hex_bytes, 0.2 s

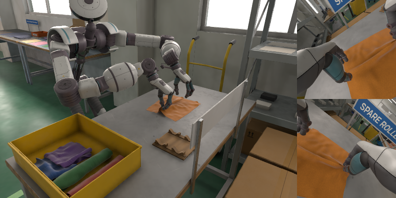R 99 567 1127, -1 100 0, 81 0 -59, 0, tips 20 48 153, 27 65 155, 6 62 154. L 228 568 1310, 0 100 0, -81 0 59, 50, tips 21 -22 153, 30 -93 155, 6 -93 154. Base. Camera 1465, 0 42 91, 100 -1 0

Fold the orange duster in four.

800800800800800800FFF80080080080080080080080080081580480680080080093D800800800800800800800800800800800800
